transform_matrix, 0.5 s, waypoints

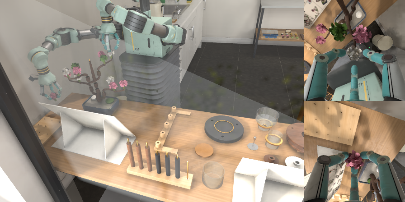R 609 -325 924, 0 1 -100, -99 13 0, 35, tips 0 -24 146, 22 13 146, -22 13 146. L 272 -127 1103, 10 -1 -100, -6 -100 0, 50, tips 0 33 146, 28 -16 146, -29 -17 147. Base. Camera 1267 715 1577, -71 -42 -57, -46 88 -8
right matrix: -0.133 -0.991 -0.001 0.609 -0.991 0.133 0.012 -0.325 -0.012 0.003 -1.000 0.924; gripper: 0.035; thumb: 0.000 -0.024 0.146; index: 0.022 0.013 0.146; middle: -0.022 0.013 0.146
left matrix: 0.994 -0.057 0.097 0.272 -0.056 -0.998 -0.009 -0.127 0.097 0.003 -0.995 1.103; gripper: 0.050; thumb: 0.000 0.033 0.146; index: 0.028 -0.016 0.146; middle: -0.029 -0.017 0.147
base: 0.000 0.000 0.000

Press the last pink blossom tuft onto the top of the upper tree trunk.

right matrix: -0.043 -0.999 -0.024 0.539 -0.999 0.042 0.027 -0.314 -0.026 0.026 -0.999 1.034; gripper: 0.019; thumb: 0.000 -0.007 0.139; index: 0.000 0.001 0.135; middle: -0.001 -0.001 0.135
left matrix: 0.996 -0.010 0.087 0.294 -0.010 -1.000 -0.003 -0.072 0.087 0.002 -0.996 1.152; gripper: 0.051; index: 0.029 -0.016 0.146; middle: -0.029 -0.016 0.147
